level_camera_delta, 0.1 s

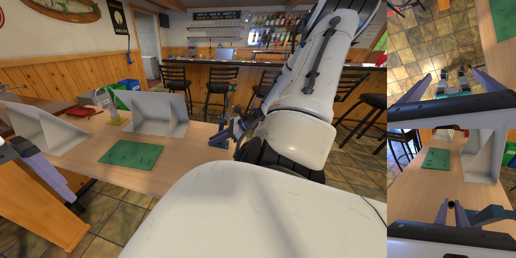R 91 416 501, -71 67 21, 28 0 96, 20. L -262 237 64, 0 100 0, 41 0 91, 128. Base. Head -66 34. Camera 1394, 0 57 82, 100 0 0

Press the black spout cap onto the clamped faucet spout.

R552500502500500500480 L500500500 E500500
